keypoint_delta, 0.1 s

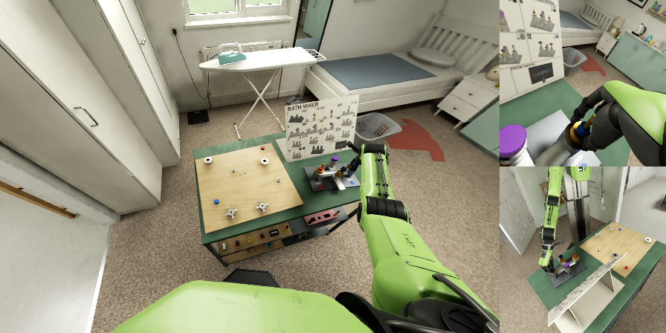R 512 646 499, -7 99 10, 82 0 57, 4, tips -1 32 124, 30 57 126, 7 45 69, -10 41 62. Base. Camera 734, 0 80 60, 100 0 0

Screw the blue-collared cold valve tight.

R500500500504500503497500498t513508500i494491497m500500499r500500500 B500500500
